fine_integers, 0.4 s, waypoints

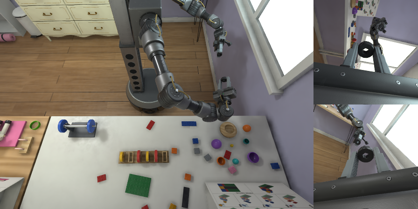R 488 -470 966, 21 98 0, 69 -15 71, 35. L 552 -169 872, -21 -98 0, 0 0 100, 34. Base. Camera 109 -977 1692, -2 45 -90, 100 -1 -2
48821,-46954,96633,-9418,-17364,-18943,3473,55187,-16885,87201,15659,-1637,-1649,3421,0,0,0

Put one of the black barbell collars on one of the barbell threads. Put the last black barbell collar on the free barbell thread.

48819,-47154,96633,-9410,-17378,-18965,0,55166,-16929,87191,15661,-1640,-1654,2491,-3411,21,-217
